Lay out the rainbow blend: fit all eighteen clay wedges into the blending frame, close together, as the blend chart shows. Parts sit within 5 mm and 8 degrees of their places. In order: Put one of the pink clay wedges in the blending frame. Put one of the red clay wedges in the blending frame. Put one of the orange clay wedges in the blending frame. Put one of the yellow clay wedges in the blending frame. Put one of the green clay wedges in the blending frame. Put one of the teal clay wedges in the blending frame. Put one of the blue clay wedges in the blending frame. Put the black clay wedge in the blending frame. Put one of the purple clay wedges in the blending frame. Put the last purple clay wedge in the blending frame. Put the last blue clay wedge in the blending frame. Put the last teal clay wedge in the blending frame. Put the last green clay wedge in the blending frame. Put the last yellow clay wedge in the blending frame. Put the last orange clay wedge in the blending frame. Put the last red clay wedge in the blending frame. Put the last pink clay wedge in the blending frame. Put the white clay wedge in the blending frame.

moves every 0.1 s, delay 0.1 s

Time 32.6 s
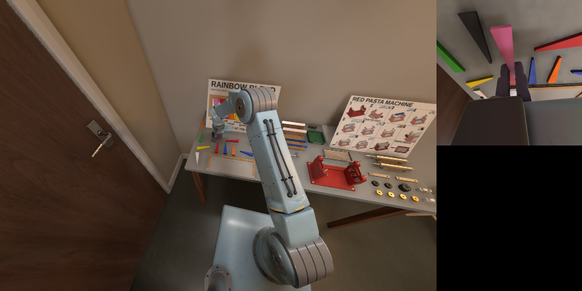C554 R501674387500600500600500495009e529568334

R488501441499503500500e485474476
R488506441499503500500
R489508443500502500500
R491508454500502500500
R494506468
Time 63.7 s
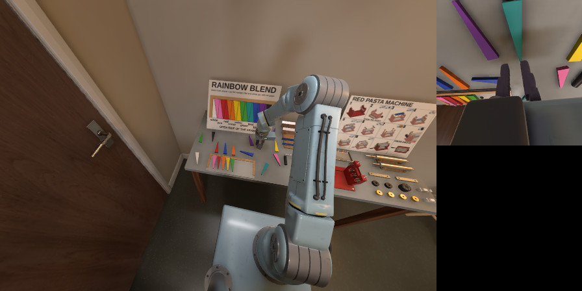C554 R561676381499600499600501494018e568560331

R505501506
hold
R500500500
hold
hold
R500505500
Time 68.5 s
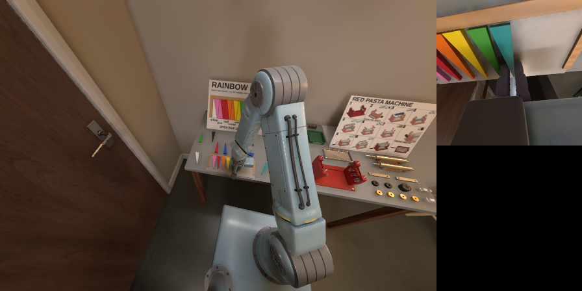C554 R526680341500600500599500489008e535550322

hold
R500500500
hold
hold
R500492500
R500484501500502500505
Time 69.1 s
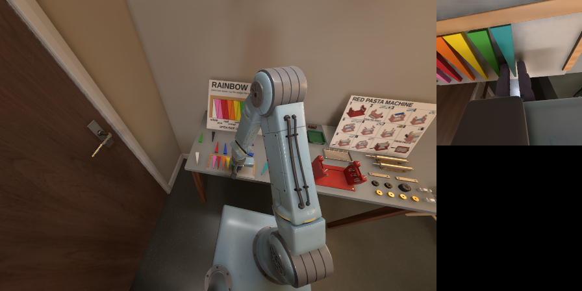C554 R526680341500600500599500489013e535551323

R502484505500509500500
R504488511500519500500
R508491519500532500500e507497499
R511492525500542500500e505500502
R513496528500547500500e501504504
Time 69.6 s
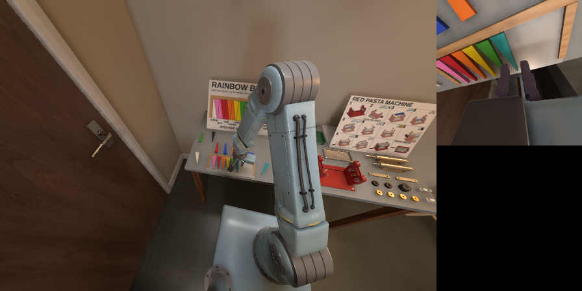C554 R528673346500600500592500461018e538546319

R512500528500548500500e497508507
R512503527500548500500
R512506527500547500500
R512508527500547500500
R512508526500546500500
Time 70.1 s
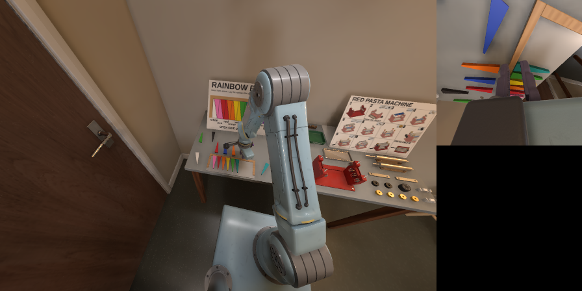C554 R535674361500600500525500403018e536551323

R509506521500537500500
R507505515500525500500
R504503509500514500500
R502501504501506500500
R501500500501502500500
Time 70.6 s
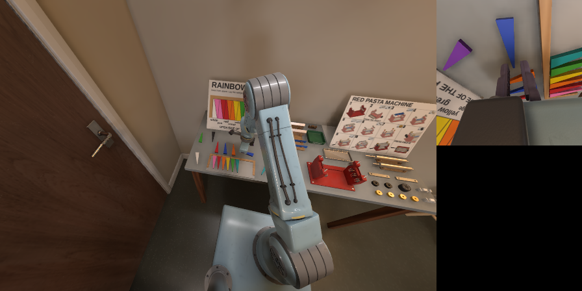C554 R539677371499600499466499406018e532558328

R500500500
hold
hold
R500505500
R500509500
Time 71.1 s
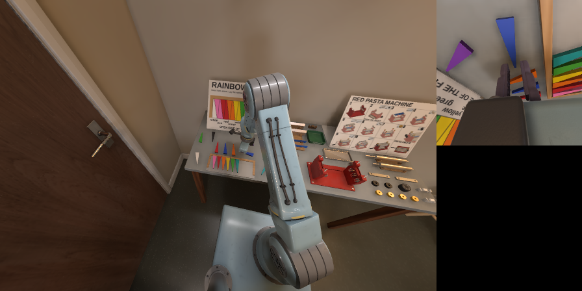C554 R539677372499600500464500407018e532558328

R500511500
R500510499
R500508499
R499504498
R499501498
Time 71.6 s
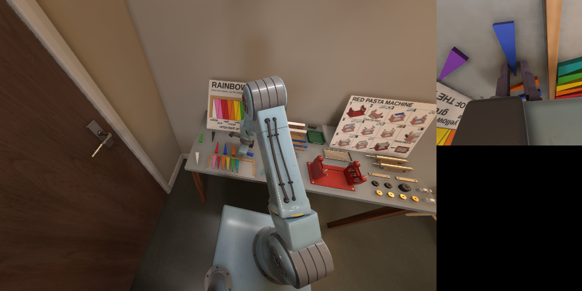C554 R539682371499600500464500407018e532561331

hold
hold
R500500500500500500482
hold
hold
hold
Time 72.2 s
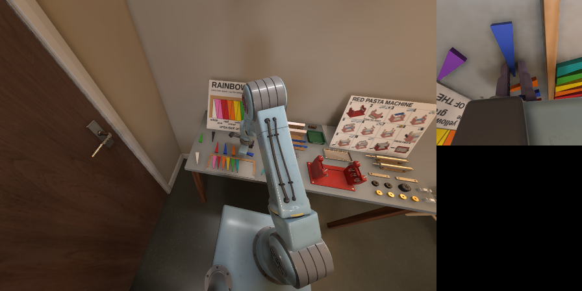C554 R539682371499600500464500407010e532561331

hold
hold
hold
hold
R500492500
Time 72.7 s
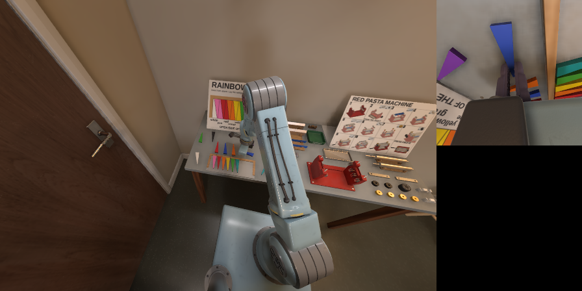C554 R539682371499600500464500407008e532561331

R500484499500499500500
R499483494500491500500
R498487489500481500500
R496488481500468500500
R494489473499457500500
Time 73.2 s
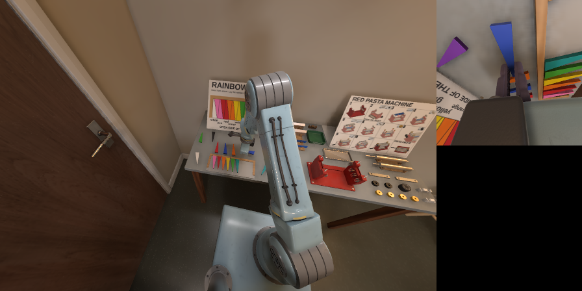C554 R538675367499600500484500401008e535553325

R494493470499452499500
R494498470500452500500
R493502470500452500500
R494504471500452500500
R493506470499452500500
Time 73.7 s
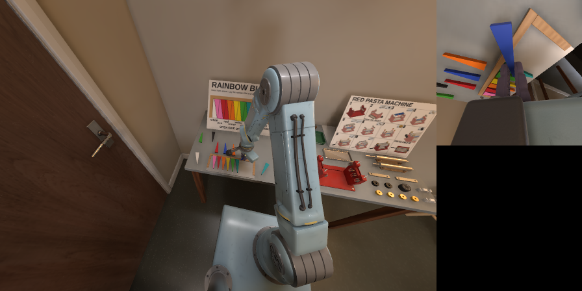C554 R535673353500600500561500421008e540547321

R494506471499454500500
R495505477500463500500
R496504484500474500500
R498503491500485500500
R499502496500494500500
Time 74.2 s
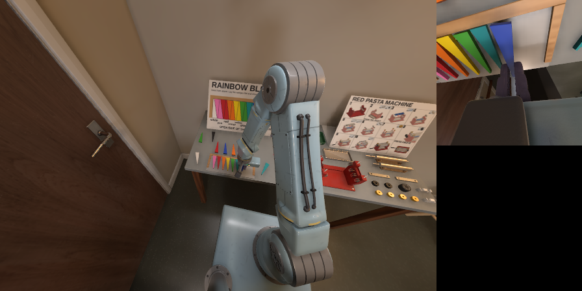C554 R532676339500600499599500487008e540546320

R500500499500498500500
hold
hold
hold
R500505501
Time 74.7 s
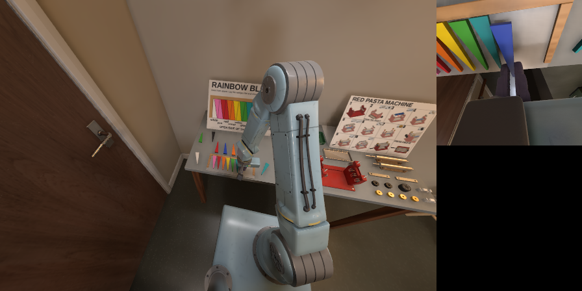C554 R532676338500600499600500491008e540546320

R501509502
R501509503
R500507502
R500504502
R500502503500500500510
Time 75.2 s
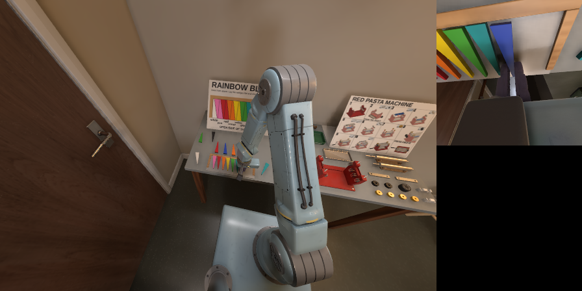C554 R533680339500600499600500491008e539549323

R501501502500500500505
hold
hold
hold
hold
R499492500
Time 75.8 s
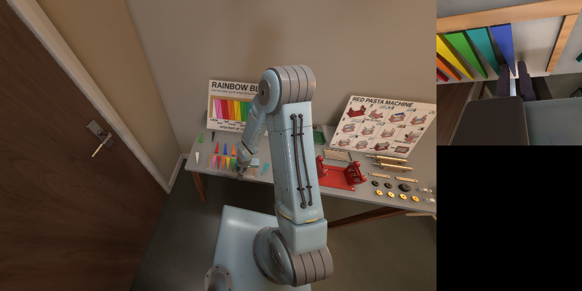C554 R533680340500600499600500491013e540550323

R498484501500500500508
R494484508
R487489518e503497497
R478492532e499504503
R472493541e494510508
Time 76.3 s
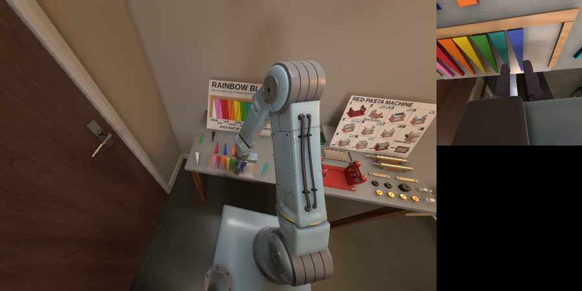C554 R527673348500600499600500491021e540547321

R468496545500499500500e491514512
R468499545
R468501545
R468503546
R469504545501499500500
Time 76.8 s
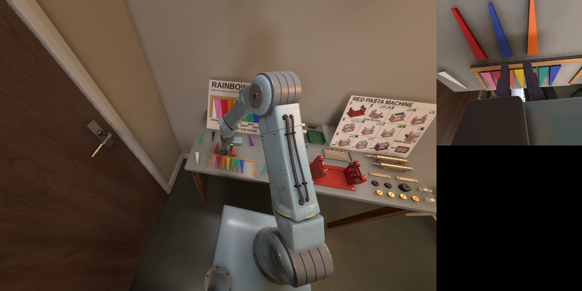C554 R511673370500600499600500492021e536555327

R468506545
R468507545
R469507544
R475505535
R482504525
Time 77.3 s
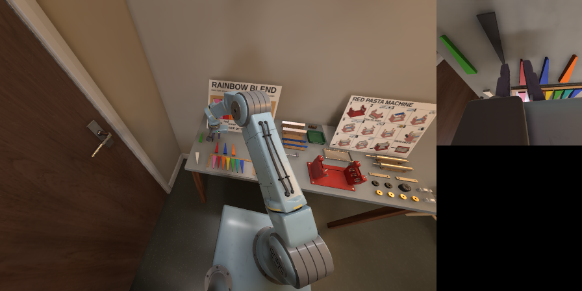C554 R494676394500600499600500492021e526573336

R491502514
R496501506
hold
hold
hold
hold
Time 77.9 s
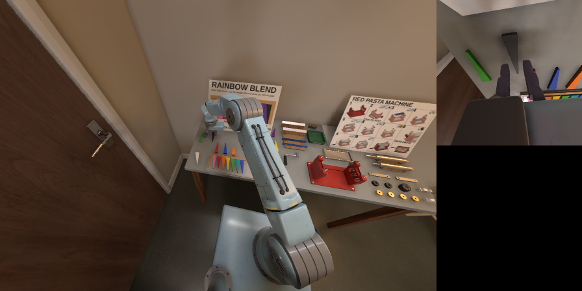C554 R490676399500600500600500492021e523581339

R500505500
R500509500
R500510500
R501509500500499500500
R502507500
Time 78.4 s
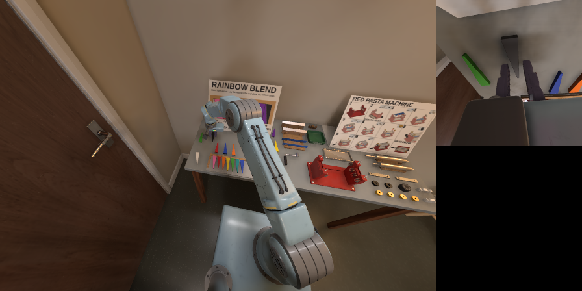C554 R490680399500600500600500493021e523584340

R502504500
hold
hold
R501500500500500500478
hold
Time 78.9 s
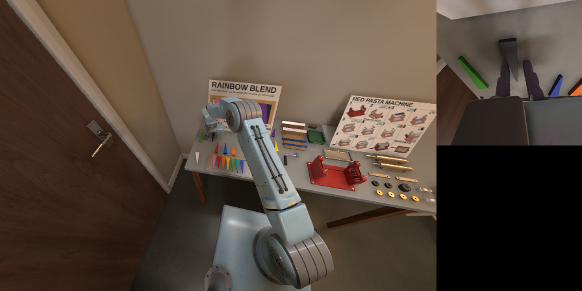C554 R491681399500600500600500493021e523584340

R500500500
hold
hold
hold
hold
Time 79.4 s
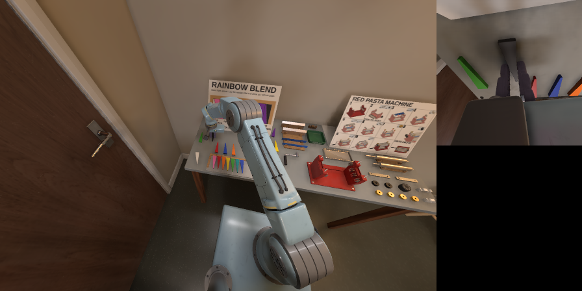C554 R491681399500600500600500493012e523584340

hold
R500492500
R501484499
R508484492
R516489482
R527490471500501500500
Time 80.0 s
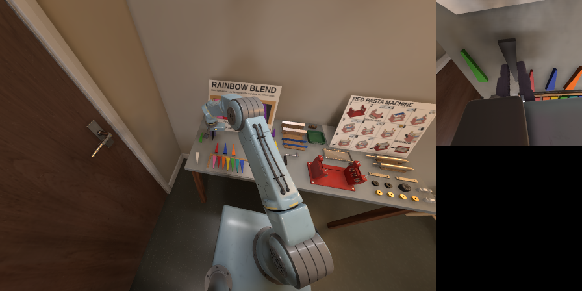C554 R493677398500600500600500493012e524579339

R535490462
R539493457499501500500
R540496456
R540499456
R540500455
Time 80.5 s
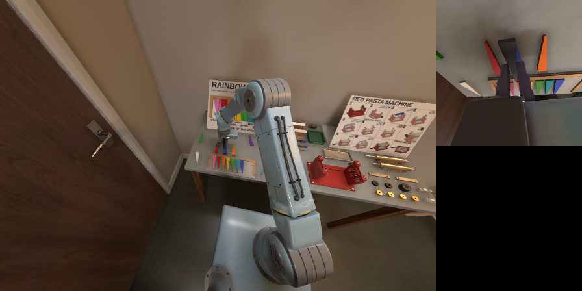C554 R511673377500600500600500492012e535560330

R540503455500501500500
R541504455
R540504456
R539505457
R533504464499501500500
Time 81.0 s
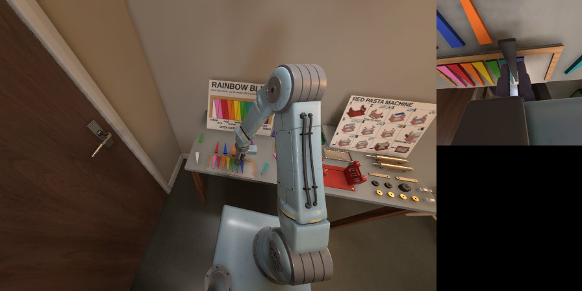C554 R533674353500600500600500491012e545548323

R524503473
R513502486
R506501494
hold
hold
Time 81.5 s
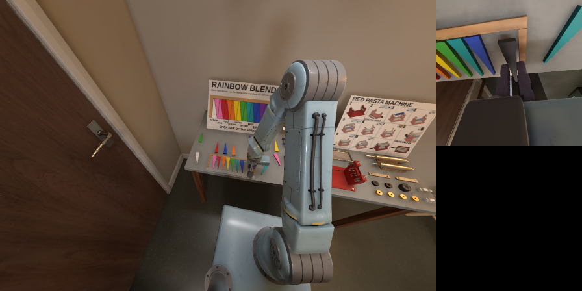C554 R544676341499600499599500490012e551546321

hold
R500505501
R500509502
R500509503
R500506502
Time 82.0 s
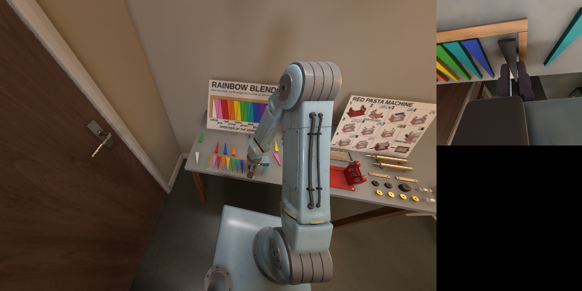C554 R544678341500600499599500490012e550547322

R502504501
R503502502
R503501501
R501501501501500500510
R501501501501500499504
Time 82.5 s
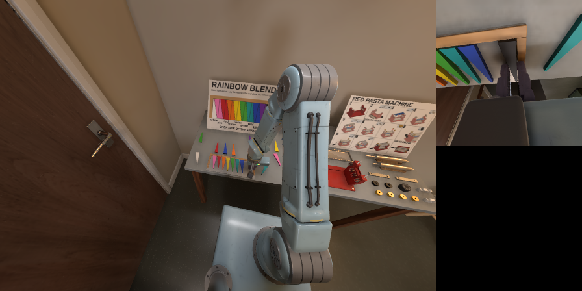C554 R545680342499600499600500490012e551549324

hold
hold
hold
hold
R499492500
R499484502
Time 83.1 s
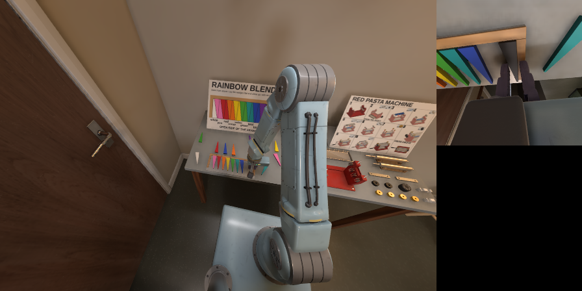C554 R545680342500600500600500490017e550549324

R501484511500499500500
R503488525499497500500
R504492543499496501500e521507507
R505495556500495501500e522515514
R506500563500493500500e518523520
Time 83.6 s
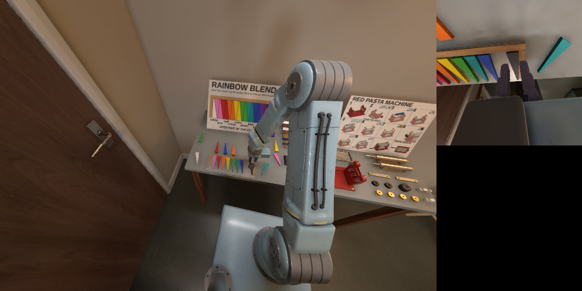C554 R546673353500600499600500494017e556547322

R505504562500493500500e514528523
R506507563501494500500e511533525
R506509561501494500500
R504508548500495500500
R503506534500496500500
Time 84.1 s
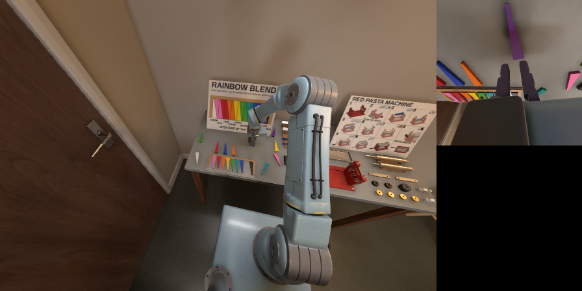C554 R549675387500600499600500506017e563563334

R502504519
R500502508
R500500502501500500500
R500500500
hold
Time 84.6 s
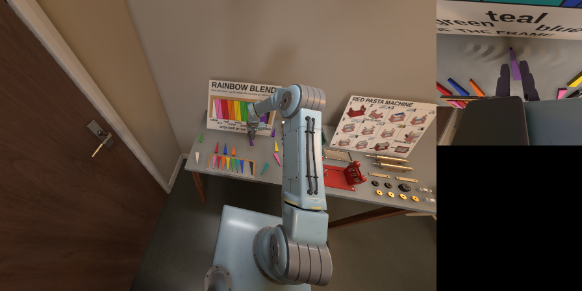C554 R550677397499600500600501510017e564571339

hold
R500505500
R500510499
R500512499
R500510500
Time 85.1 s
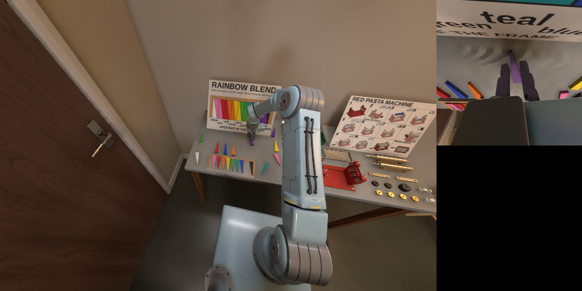C554 R550679397499600500600501510017e564572339

R501507500
R502505500
R502502500
hold
R500500500500500500483
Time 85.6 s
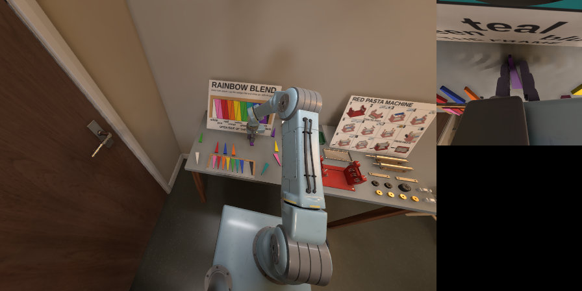C554 R551682397499600500600501510017e564574340

R500500500
hold
hold
hold
hold
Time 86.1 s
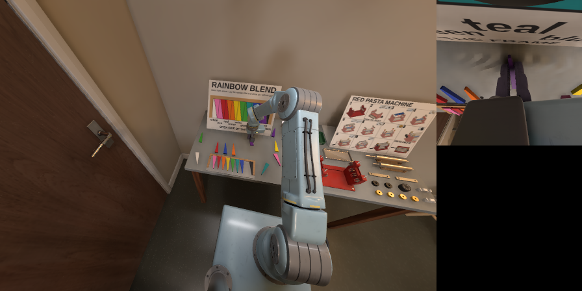C554 R551682397499600500600501510009e564574340

hold
hold
R500492500
R500484499500501500500
R499484494500510500500
R498488487500521500500
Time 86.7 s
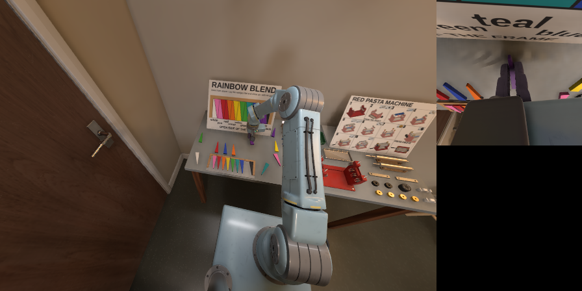C554 R551679397499600500600501509009e564572339

R496490478500535500500
R495490471500546500500
R495492468500551500500
R495495467500553500500
R494497466500554500500
